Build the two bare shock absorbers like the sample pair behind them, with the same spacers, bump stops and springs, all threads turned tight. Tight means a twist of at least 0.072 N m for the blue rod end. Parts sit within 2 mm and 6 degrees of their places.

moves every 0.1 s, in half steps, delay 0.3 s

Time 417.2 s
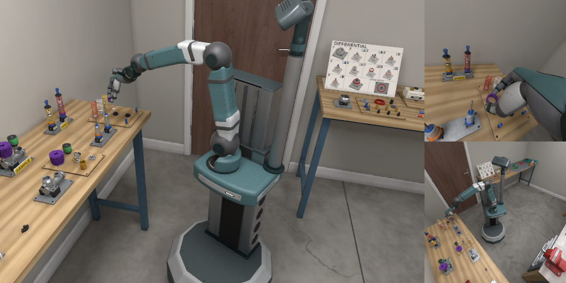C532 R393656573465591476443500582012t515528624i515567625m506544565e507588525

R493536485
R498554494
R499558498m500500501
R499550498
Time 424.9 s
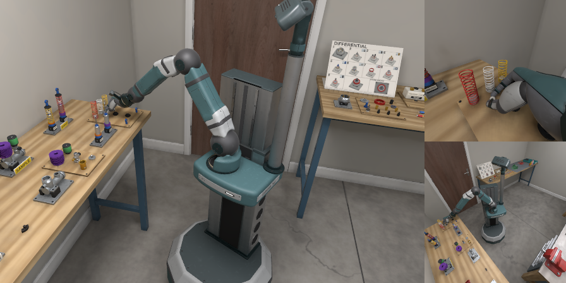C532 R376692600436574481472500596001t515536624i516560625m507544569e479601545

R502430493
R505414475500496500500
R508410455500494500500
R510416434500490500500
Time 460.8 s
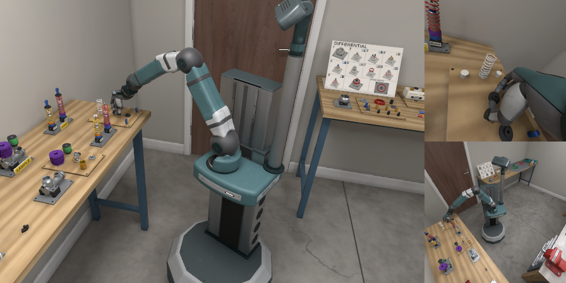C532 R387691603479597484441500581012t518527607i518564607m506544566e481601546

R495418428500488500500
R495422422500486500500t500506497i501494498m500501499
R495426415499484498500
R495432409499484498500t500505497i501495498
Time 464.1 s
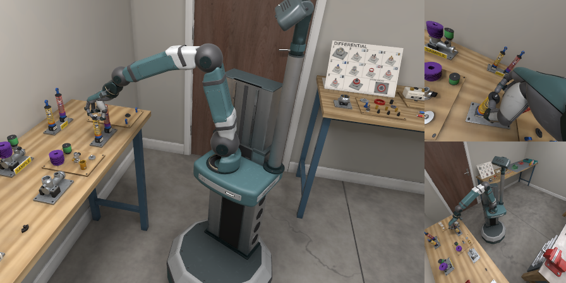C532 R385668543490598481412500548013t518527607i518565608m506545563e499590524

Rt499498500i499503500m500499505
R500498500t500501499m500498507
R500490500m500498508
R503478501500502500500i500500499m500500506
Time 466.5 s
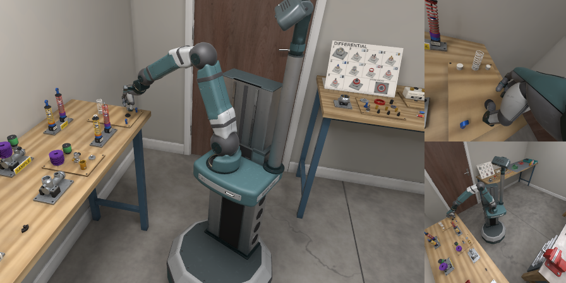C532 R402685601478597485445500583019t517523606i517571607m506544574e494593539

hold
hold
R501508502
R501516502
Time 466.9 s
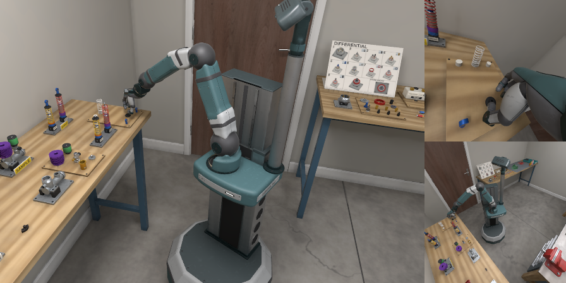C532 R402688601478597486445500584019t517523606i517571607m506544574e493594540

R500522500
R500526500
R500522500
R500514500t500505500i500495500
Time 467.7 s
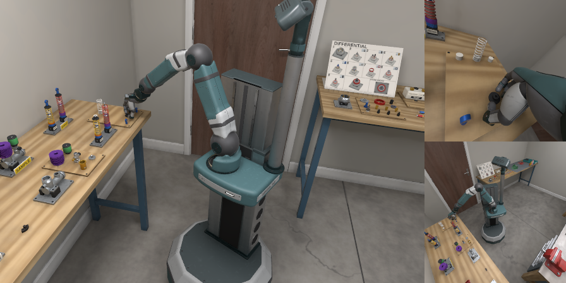C532 R403695601478597486445500584016t517525606i517568607m506544574e490595542

R500502500t500500499i500497499m500500499
Rt500503498i501496498m500500497
Rt500502499i500498499
Rt500503499i501496499m500500497
Ri501495499m500500497
Rt500503499m500500497
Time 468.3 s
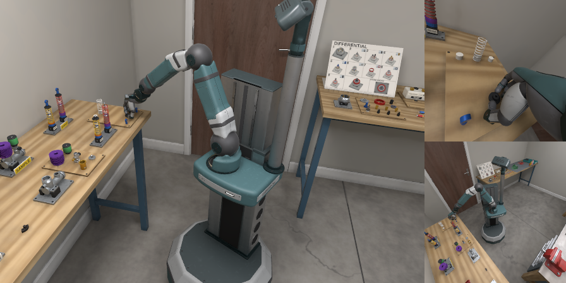C532 R402695601478597486445500584013t517526606i518565607m506544573e490595542

R500500500t500504498i501494498m500500497
R500492500t500505498i501493497m500500497
R499480498m500500497
R496460489500498500500m500500497
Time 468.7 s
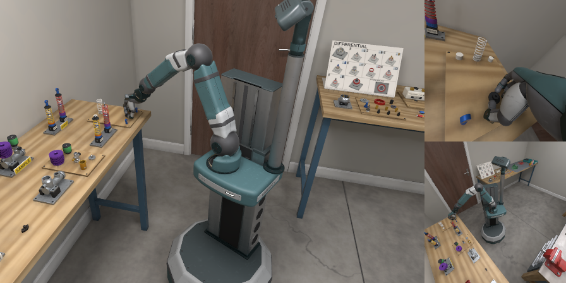C532 R402695601478597486445500584013t518527607i518565608m506544569e490595542

R492442475500494500500t500506497m500500497
R484428459500492500500m500501498
R478422446500488500500i501492497
R475422437500486500500m500501499
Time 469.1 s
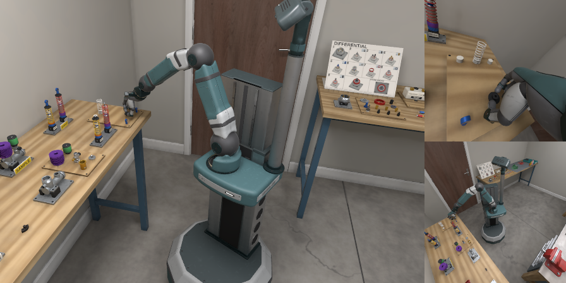C532 R402691600478597486445500583013t518527607i518565608m506544565e492594540

R473424431500486500500
R473428425500484500500
R471432423500484500500
R472440427497486499500
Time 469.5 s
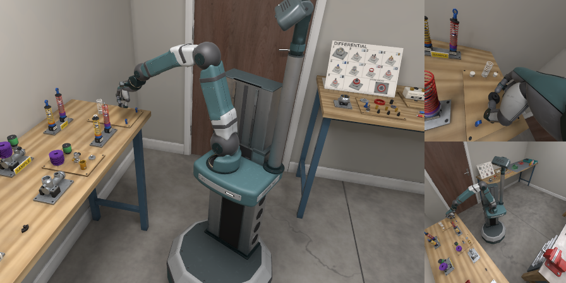C532 R398674590480597484438499578013t518527607i517565608m506545563e498591533

R474450433497486499500
R477468442500488500500
R482482453500490500500
R488498470500494500500
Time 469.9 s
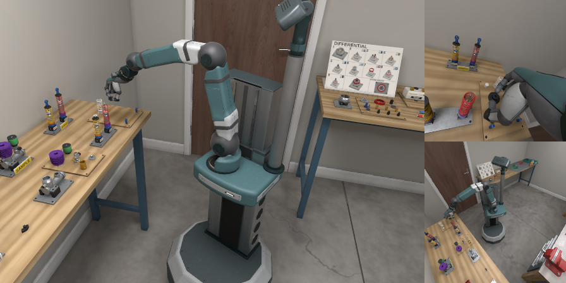C532 R393659574482597482429500571013t518527607i517565608m506545563e503589528

R493510485
R498510492
hold
hold
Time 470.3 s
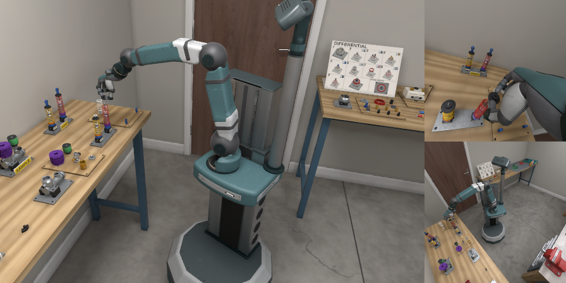C532 R389655565483597481424500565013t518527607i517565608m506545563e503589526

R500500500500500500500
hold
R499504503501498502500
R497510503503498501500
R499516503
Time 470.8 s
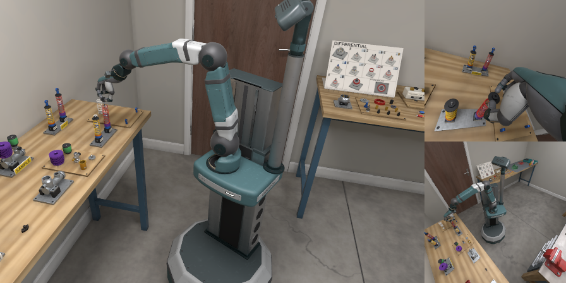C532 R389656564483597480424500565013t518527607i517565608m506545563e503589526

R500520500
R500524500
R498528501
R500518500
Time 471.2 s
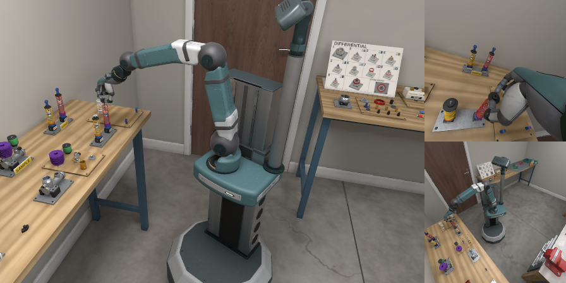C532 R389658564483597481423499564013t518527607i517565608m506545563e502589526

R500512500
hold
hold
Rt499505498i501494497
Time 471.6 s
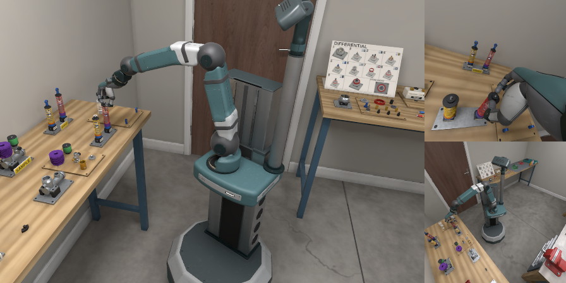C532 R389663564483597481423499564013t518527607i517565608m506545563e501589527

Rt499503502i500498504m500500501
Rt500494511i498512515m500499503
Rt497477517i496530517m500498507
Rt496467514i499537509m500499509
Rt498470505m500499508
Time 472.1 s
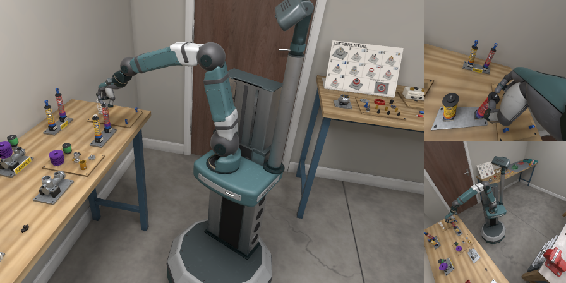C532 R389663564483597481423499564013t517527608i517565611m506545563e501589527

Rt500482499m500500505
Rt501492498i500504499
hold
hold
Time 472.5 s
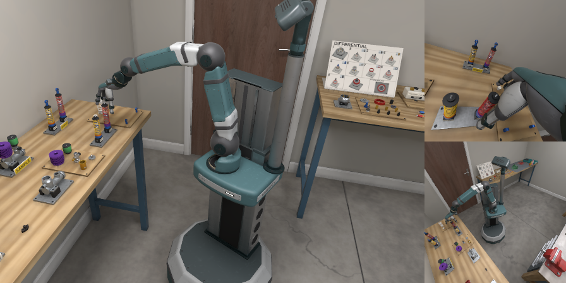C532 R389663564483597481423499564068t515491624i515604624m506543574e501589527

R500498500t500510501i500493502
R501496502502498499500t500516501i500488502
R504496507504496499500t500515501i500488501
R510500511506494498500t500512500i500488500
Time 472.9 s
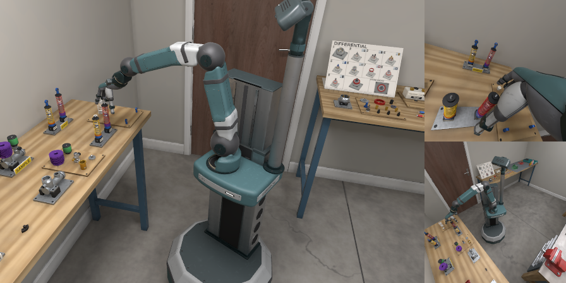C532 R389663564483597481423499564071t515488623i515606624m506543574e501589527

R513504515509492495500t500513500i500489500
R514506517511490494500t500513500i500488500
R514510518511490494500t500512500i500489500
R517512520511488494500t500510500i500488500
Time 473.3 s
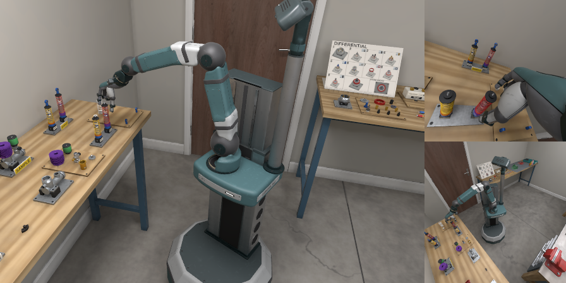C532 R390663566485598484421498562044t515507624i515589626m506543574e502589527

R518512522512488492500t500509500i500488500
R518514522512488492500t500508500i500488500
R515516520511490494500t500500499i500497499
R517516520511490494500t501506498i501492498m500500498
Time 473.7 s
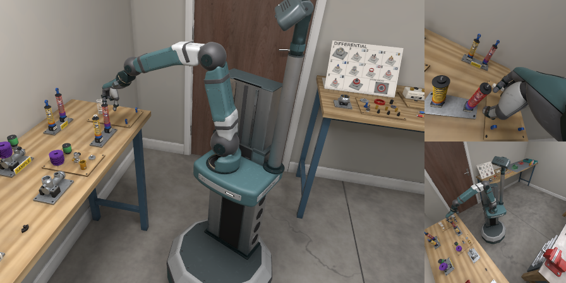C532 R394665570491599492416497554022t515521625i515574626m506543574e502589527

R518516522510488492500t500500499i500498500m500501500
R518518522510488492500t500505499i500494499m500500499
R517520520510488492500t500508499i501491498m500500497
R517520520511488494500t501510498i502489497
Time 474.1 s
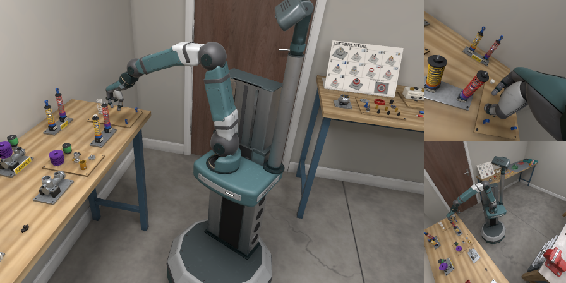C532 R398669575496600500412497547012t516527623i516564624m506543573e502589528

R516522522511488494500t499499501i499504501m500500502
R517526520510490492500t500497501i499504501m500500503
R514526517508490493500t499493502i498507502m500500503
R511524515507492496500t499498501i499504501
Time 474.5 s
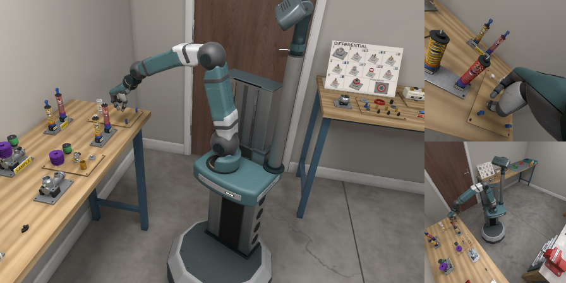C532 R401673580501600508408498539000t516535622i517555623m506543571e502589529

R508522510505496496500t500499501
R506520504
R503518503502498499500
R501514502
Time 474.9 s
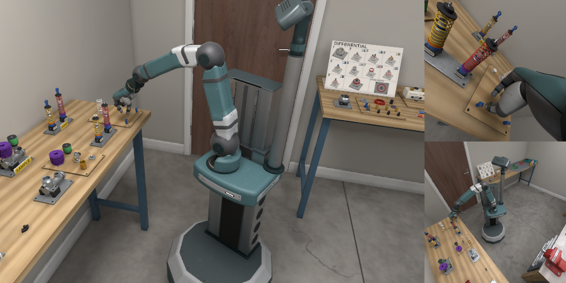C532 R404678583504599514405500532009t515530624i515563625m506543574e501590530

R500508500
R500504500
R500502500
hold
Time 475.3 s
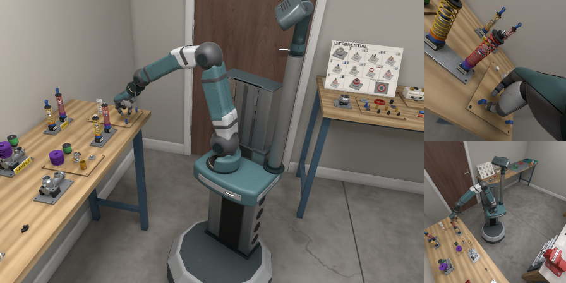C532 R405682584505599515405500531009t515530625i515564625m506543574e499590531

hold
R502508499
R502516499
R500524500
R500526500
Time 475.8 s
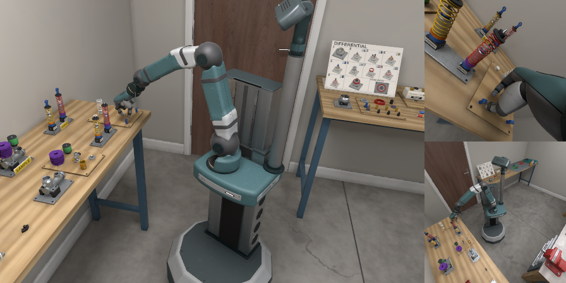C532 R405682584505599515405500531009t515530625i515564625m506543574e499590531

R500520500
R500512500t500506500i501496501
R500508500
Rt500506500i501495500
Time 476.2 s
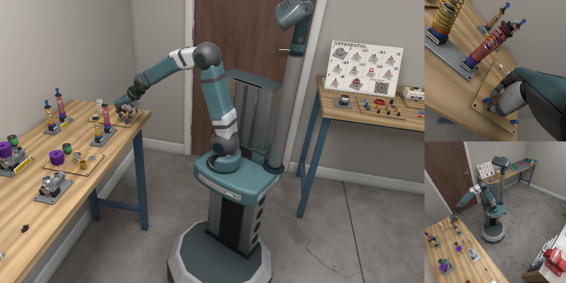C532 R405687584505599515405500531009t515530625i515564625m506543574e497591532

Rt500505500i501493500
Rt500505500i500493500
Rt499505500i500493500
Rt500504499i500495498
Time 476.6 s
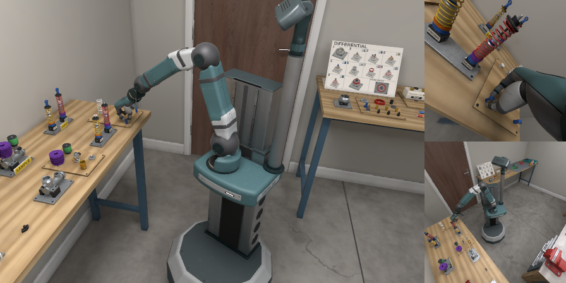C532 R405689584505599515405500531002t515535625i516560626m506543574e497591533

R500502500t501509497i502490496m500500498
Rt502514494i502488494m500500497
Rt502516494m500500497
Ri502488494m500500497
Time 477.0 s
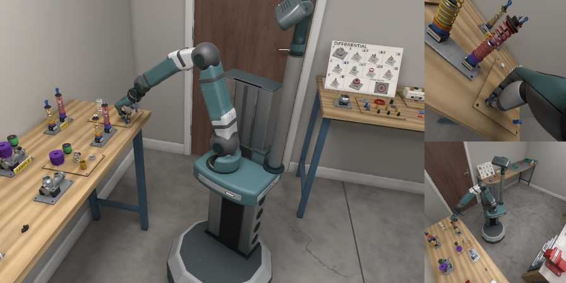C532 R405689584505599515405500531000t515537625i516555626m506543574e497591533

R500498500t501513495m500500497
R500488500m500500497
R500476500
R499456498m500500497
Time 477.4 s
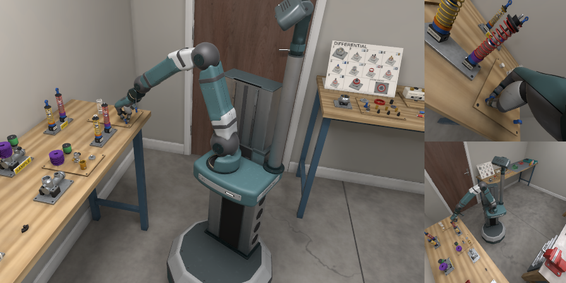C532 R405689584505599515405500531000t515539624i516555626m506543571e496591533

R498434494
R496416487500498500500t502512496m500500497
R488404477500494500500
R481404462500490500500m500500497
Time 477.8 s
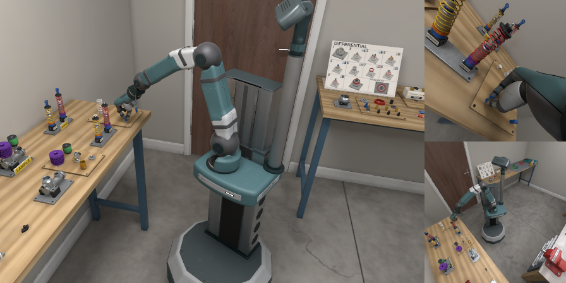C532 R405684584505599515405500531000t515539624i516555626m507544568e499590531

R476410451499488498500
R469422437500486500500
R462436424500482500500m500501499
R459452413500480500500
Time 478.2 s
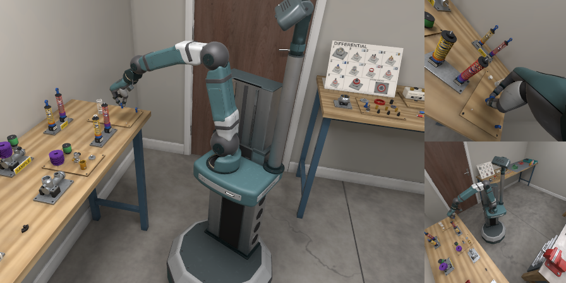C532 R403664579504599515404500527000t515539624i516555626m507544564e505589527

R455468407500478500500
R455490407500480500500
R459508414498482501500
R469524432498486501500
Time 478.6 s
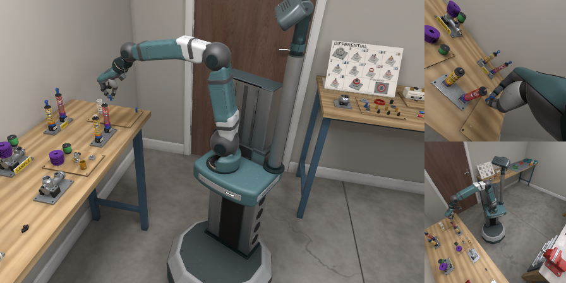C532 R395649563502599516401500514000t515539624i516555626m507545563e506588524

R479532454500490500500
R489528474
R496522489
R499512496
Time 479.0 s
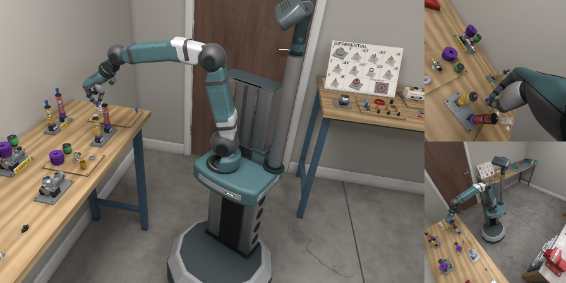C532 R386651545500599516400500500000t515539624i516555626m507545563e501589523

R499504498500500500500
hold
hold
R500504500498502501500
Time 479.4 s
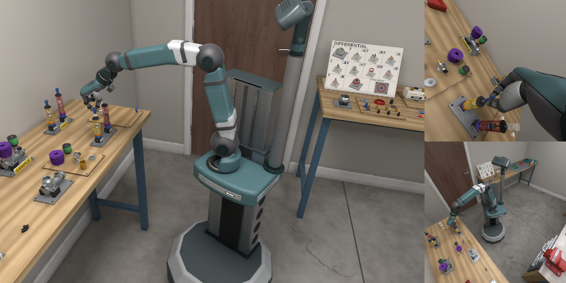C532 R385655543500599516400500498000t515539624i516555626m507545563e500589523

R500508500
R500510500
R500508500
R500508500
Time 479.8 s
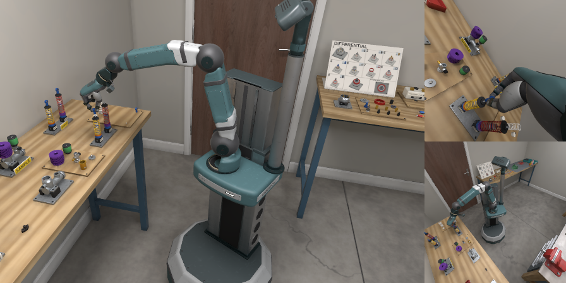C532 R385656543500599515400500499000t515539624i516555626m507545563e500589523

R500508500
R500508500
hold
R500502500
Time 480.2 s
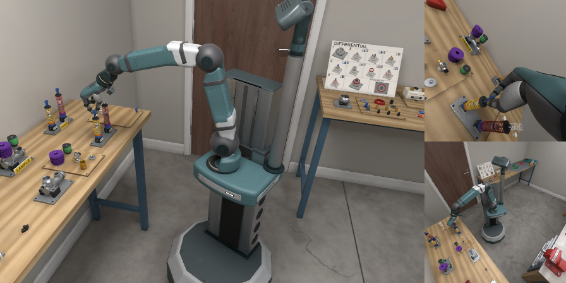C532 R385658543500599515400500499000t515539624i516555626m507545563e500589523

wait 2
R500500500t501506498i501493498
Rt499500500i500499500
R504500499499504509500t500498500i500502500
R508502498497506518500t500496500i499504500
R510502497499508521500t500490500i499511499m500500502
R508502498497508524500t500483500i499519498m500497504
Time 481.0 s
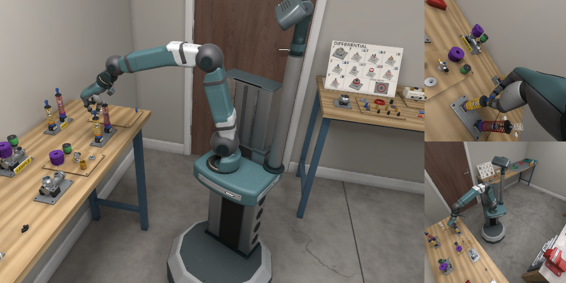C532 R385658543499599515400499499000t515537624i516556626m507545563e501589523

R508502499496508527500i500516499m500499507
R508504499497508528500i500508500m500500506
R508506498495508531500i500501501m500500506
R510510497495508529500i500499501m499500505
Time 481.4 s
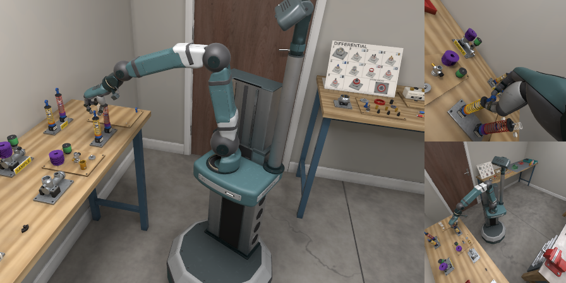C532 R386659543485598514401484505013t515528624i515567625m507544565e507588522

R510510499496506527500
R508508499496506527500i500499500
R508510498495504525500
R508510499496504520500
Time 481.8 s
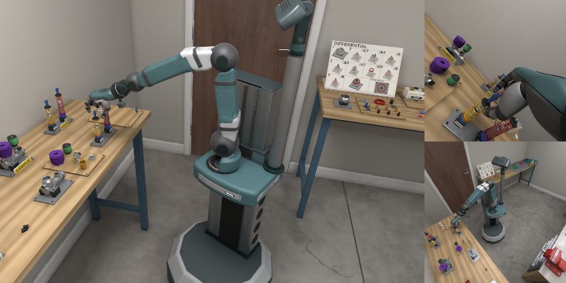C532 R387660542464593512408463511025t515520624i515575625m506543573e513587521

R512506504497504511500
R516502511
R518500511500504500500
R520500508
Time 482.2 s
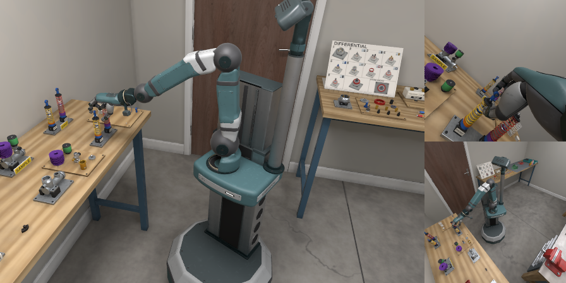C532 R389662542448585511417447516025t515519624i515575625m506543574e516587520

R520500502i500494499
R515500495i501493499
R511500490500498500500i501492499
R506500485
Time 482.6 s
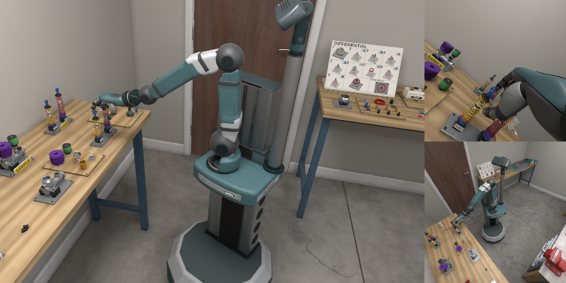C532 R392662544447584511418446518028t515519624i515580626m506543574e518587520

R497500484500496500500
R491500484502496499500
R487500485502496499500i501500501
R484500490i500502501
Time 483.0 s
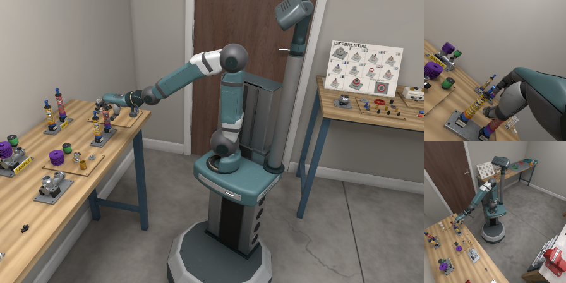C532 R395662542447584511418446518024t515519624i515572625m506543574e520587519

R482502497
R484502503i499504501
R488500508i499505501
R496500512500502500500i499505500
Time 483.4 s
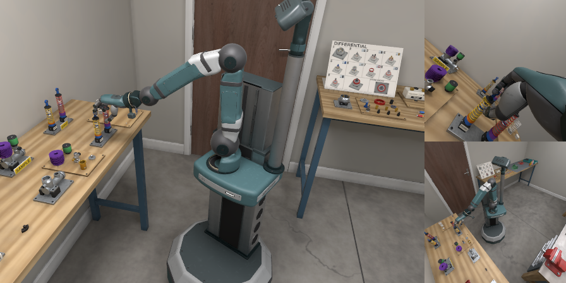C532 R392661540447584510417446515022t515519624i516570625m506543574e519587520

R501500516500504500500
R506500519498504501500i499504500
R514500517498504501500
R518500511i499499500
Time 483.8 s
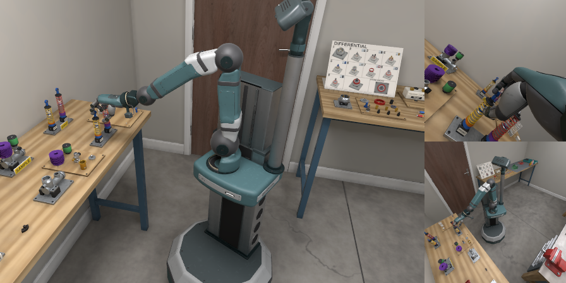C532 R390662541447584511417446516024t515519624i516573626m506543574e516587520

R518500505500502500500i499496499
R516500499i500493499
R514500491500498500500i501492499
R508500485i501493500
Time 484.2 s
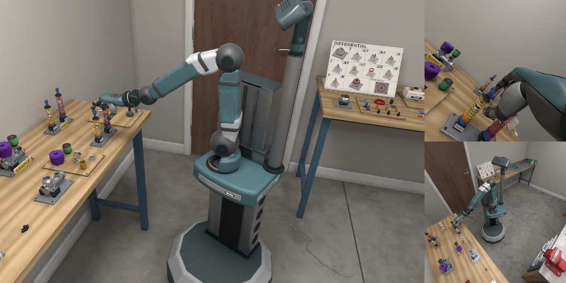C532 R392662544447584511418446518028t515519624i515581626m506543574e517587520

R501500483500496500500i501495500
R492500484500496500500i501496500
R486502483502496499500i502498500
R484502489
